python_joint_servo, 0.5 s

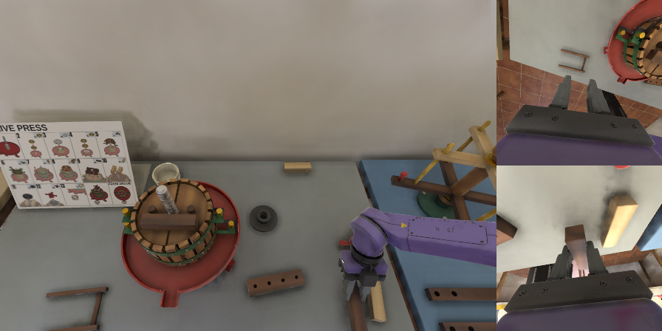R joints 91 69 48 124 66 84 29, 246 -275 63, -46 2 -89, -4 -100 0, 29. L joints 80 122 119 132 63 126 -21, 270 460 363, 0 0 -100, 17 -98 0, 32. Torso joints 795. Base. Head 0 52. Camera 125 0 754, 62 0 -79, 0 -100 0
right.servo_j([1.585, 1.203, 0.836, 2.163, 1.156, 1.471, 0.502])
right.gripper.move(0.029)
left.servo_j([1.397, 2.122, 2.069, 2.299, 1.095, 2.201, -0.373])
left.gripper.move(0.032)
torso.move(0.795)
base.move(0.000, 0.000, 0.000)
head.move(0.001, 0.907)

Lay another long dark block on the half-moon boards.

right.servo_j([1.734, 1.139, 1.007, 2.031, 1.414, 1.643, 0.585])
right.gripper.move(0.000)
left.servo_j([1.397, 2.123, 2.069, 2.299, 1.095, 2.200, -0.373])
head.move(0.002, 0.904)
